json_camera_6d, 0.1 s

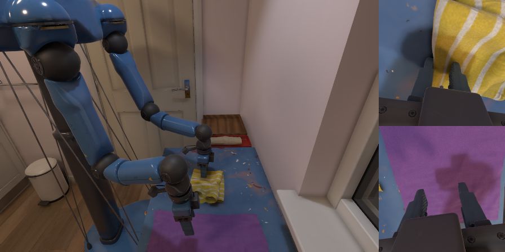R 0 304 623, 19 86 47, -5 49 -87, 50. L 73 228 964, 4 89 45, -21 45 -87, 27. Base. Camera 1504, -5 -87 -48
{"right": {"position": [0.000, 0.304, 0.623], "rotation": [0.981, -0.136, -0.138, -0.054, 0.490, -0.870], "gripper": 0.050}, "left": {"position": [0.073, 0.228, 0.964], "rotation": [0.977, 0.057, -0.205, -0.208, 0.452, -0.867], "gripper": 0.027}, "base": [0.000, 0.000, 0.000]}

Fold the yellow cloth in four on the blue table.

{"right": {"position": [0.001, 0.304, 0.623], "rotation": [0.981, -0.135, -0.137, -0.054, 0.490, -0.870], "gripper": 0.050}, "left": {"position": [0.071, 0.231, 0.964], "rotation": [0.977, 0.058, -0.204, -0.208, 0.454, -0.866], "gripper": 0.021}, "base": [0.000, 0.000, 0.000]}
